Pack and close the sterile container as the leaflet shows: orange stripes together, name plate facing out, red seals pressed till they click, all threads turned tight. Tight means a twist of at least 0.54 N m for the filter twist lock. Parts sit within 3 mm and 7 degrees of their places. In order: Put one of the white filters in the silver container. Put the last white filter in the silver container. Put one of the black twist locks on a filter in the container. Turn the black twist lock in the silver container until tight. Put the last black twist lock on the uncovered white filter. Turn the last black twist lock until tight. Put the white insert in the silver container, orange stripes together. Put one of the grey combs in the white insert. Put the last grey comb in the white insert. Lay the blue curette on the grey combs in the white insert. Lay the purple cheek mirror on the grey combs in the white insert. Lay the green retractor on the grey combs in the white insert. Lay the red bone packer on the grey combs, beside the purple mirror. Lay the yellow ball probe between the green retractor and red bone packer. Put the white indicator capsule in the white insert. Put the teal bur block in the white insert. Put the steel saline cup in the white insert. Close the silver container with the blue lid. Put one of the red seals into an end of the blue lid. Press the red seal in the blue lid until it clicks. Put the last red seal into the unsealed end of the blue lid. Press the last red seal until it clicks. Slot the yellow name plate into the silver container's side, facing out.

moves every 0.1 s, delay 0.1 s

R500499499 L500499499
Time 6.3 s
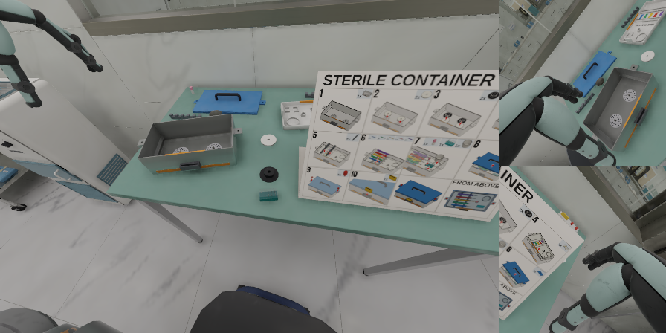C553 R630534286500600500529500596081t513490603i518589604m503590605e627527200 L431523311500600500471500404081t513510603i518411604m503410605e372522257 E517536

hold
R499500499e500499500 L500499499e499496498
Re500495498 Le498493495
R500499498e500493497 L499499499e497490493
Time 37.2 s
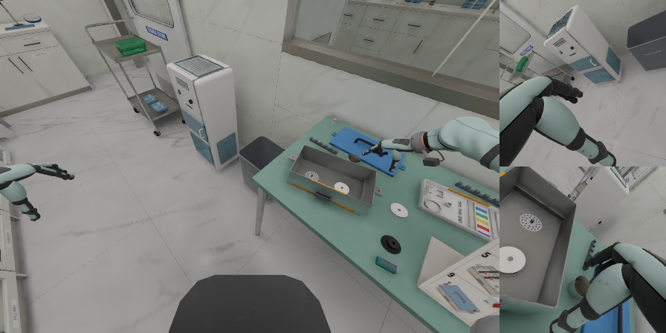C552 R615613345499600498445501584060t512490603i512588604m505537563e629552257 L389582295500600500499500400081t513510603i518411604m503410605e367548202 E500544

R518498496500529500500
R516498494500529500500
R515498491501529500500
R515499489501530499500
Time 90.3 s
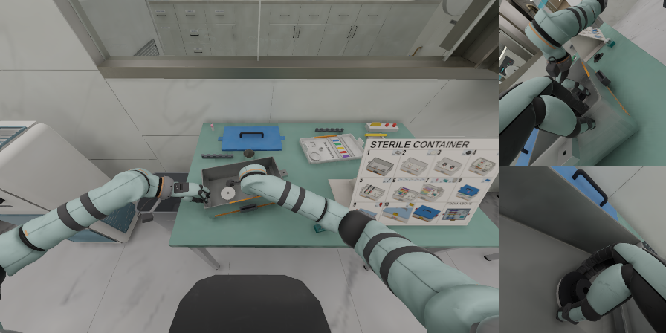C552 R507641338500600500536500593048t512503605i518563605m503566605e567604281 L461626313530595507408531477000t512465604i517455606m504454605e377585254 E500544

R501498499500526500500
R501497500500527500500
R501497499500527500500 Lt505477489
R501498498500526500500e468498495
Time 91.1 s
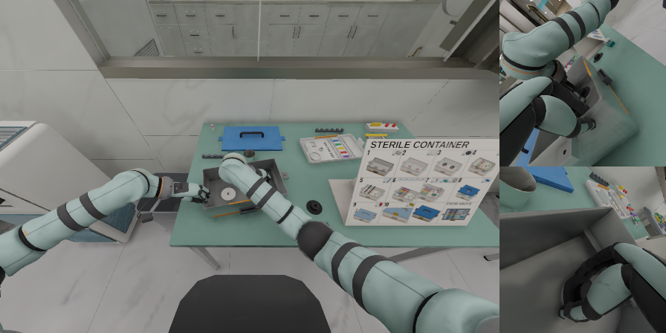C552 R508641338500600500591500542044t511507605i518560605m504567605e540607276 L461626313530595507408531477000t512466604i517456606m504454605e377585254 E500544

hold
hold
Rt504519498i500489497m501491498
Rt500499500i501500500m501500500
Ri500501500m500501500
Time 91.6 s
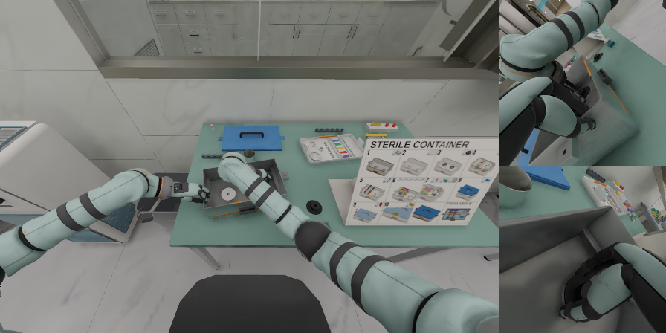C552 R508641338500600499591500541044t511507605i517560605m503567605e539606275 L461626313530595507408531477000t512466604i517456606m504454605e377585254 E500544

R500498499t500499500i499501500m500501500
Rt500499500i499501500m500501500
Rt500498500i499501500m500502500
Rt501495500i500511500m500508500 Lt505477488m500509495
Rt502496500i500515500m500512500
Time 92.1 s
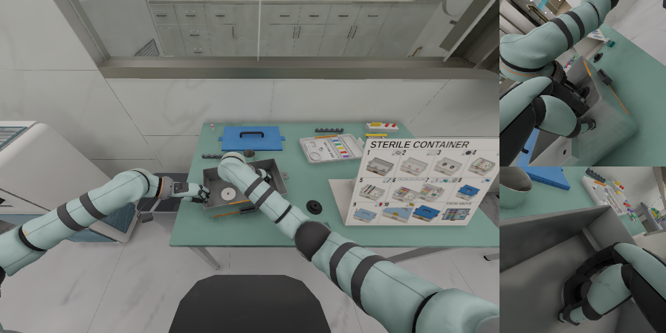C552 R508641338500600500591500541052t510503605i517565605m503571605e539606275 L461626313530595507408531477000t512466604i517456606m504454605e377585254 E500544

Rt502498500m500508500
Rt501501500i500504500m500501500
R500497500500495500500t501498500i500503500m500501500e509498506
R499495500501487500500e521498511
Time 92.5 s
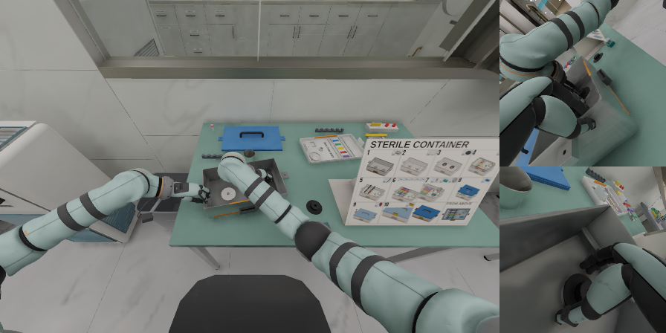C552 R508641338500600500591500542065t512501605i517578605m503579605e539606275 L461626313530595507408531477000t512466604i517456606m503454605e377585254 E500544

R500495500501476501500m500501500e533498513
R500497500500465501500e546494517
R499498499499458500500
R500499498499455500500
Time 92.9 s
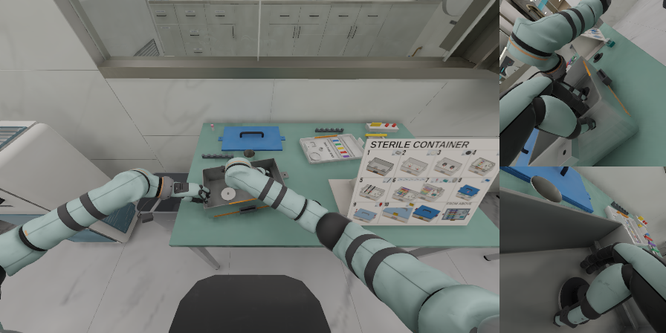C552 R507639338500600501566499575069t513498605i518580605m503580605e553605281 L461626313530595507408531477000t512466604i517456606m503454605e377585254 E500544

R500499498500455500500e551475517
R500498498500455501500
R500498498499455501500
R500498499499455501500
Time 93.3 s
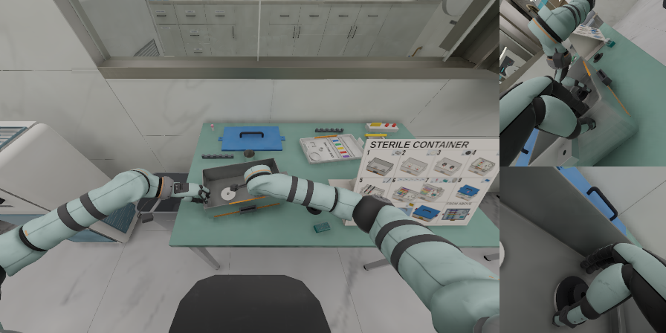C552 R506640337500600501503499600070t514498605i517580605m503580605e574596287 L461626313530595507408531477000t512466604i517456606m503454605e377586254 E500544

R500498499500455501500
R501498499500455501500t498502500
R501497499500460501500t497502500
R500497500500470501500e509477509
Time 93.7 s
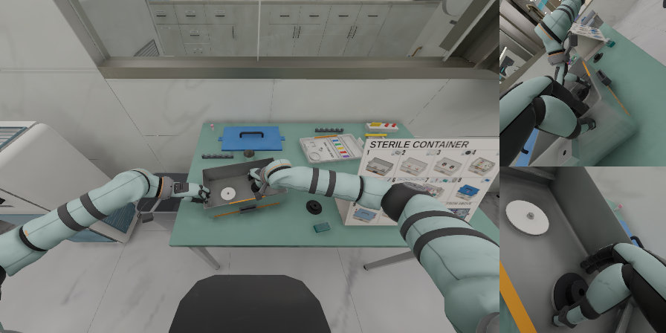C552 R506640337501600500440500580070t514497605i517580605m503580605e587586290 L461626313530595507408531477000t512466604i517456606m503454605e377586254 E500544

R500497501500481501500t498502500
hold
hold
hold
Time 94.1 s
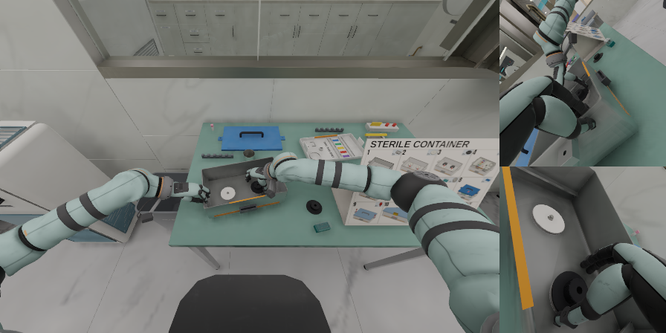C552 R506639337500600500423500564069t512499604i517580605m503580605e590579292 L461626313530595507408531477000t512466604i517456606m503454605e377585254 E500544

Lt506477489
hold
R499499499500499500500
Rt500501500
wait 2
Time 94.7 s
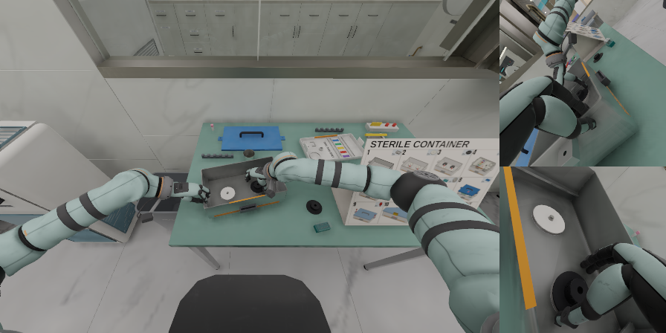C552 R506639337500600500423500564068t512499604i517580605m503580605e590579292 L461626313530595507408531477000t513466604i517456606m503454605e377585254 E500544

R502501498t501500500
R503503496t501503500i500497500m500497500
R502502497t501505500i500495500m500495500
Rt500505500i500495500m500495500
Rt500505500i500495500m500495500
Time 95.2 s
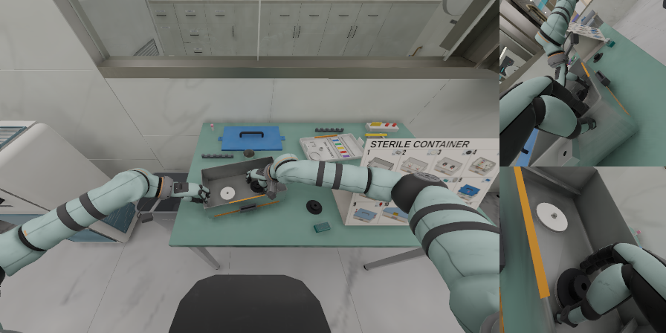C552 R507641336500600500423500564063t513502604i517577605m503578605e590579291 L461626313530595507408531477000t513466604i517456606m503454605e377585254 E500544

Rt500501500i500495500m500495500
Rt500499500i500495500m500495500
Rt500499500i500495500m500495500
Ri500495500m500495500
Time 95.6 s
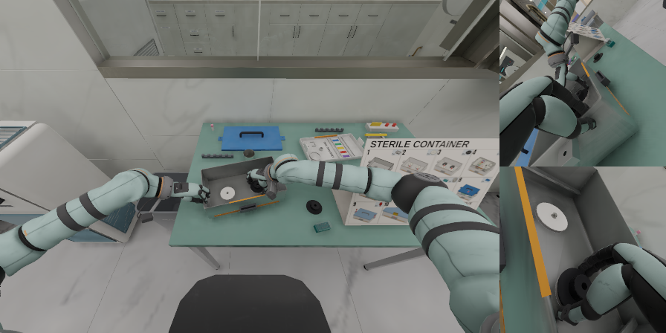C552 R507641336499600500423500564056t513503604i517571605m503573605e590579291 L461626313530595507408531477000t513466604i517456606m503454605e377585254 E500544

Ri501500500m500495500
Ri500501500m500495500
Rm500495500
Rt501515499i500491499
Rt502531496i500481497m500492498
Rt503542490i499475494m500487497
